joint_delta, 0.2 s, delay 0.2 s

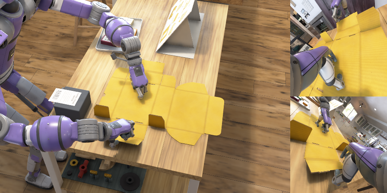R joints 79 52 -46 80 95 -55 -48, 610 -248 48, 18 12 -98, 56 81 20, 28, tips 16 18 106, 16 78 107, 6 43 74, -10 40 66. L joints 88 30 -66 84 66 -56 -8, 585 38 -1, 1 0 -100, -59 81 -1, 29, tips 15 -17 107, 16 -78 107, 6 -43 74, -10 -41 66. Torso joints 370. Base. Camera 862 -976 1088, -16 67 -72, 97 24 1

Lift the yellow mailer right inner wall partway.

R462478514434526518416501t503500499i500500500m500500500r500499500 L493497497490502508492501t501501501i500499501m500500500r500500500 B500500500
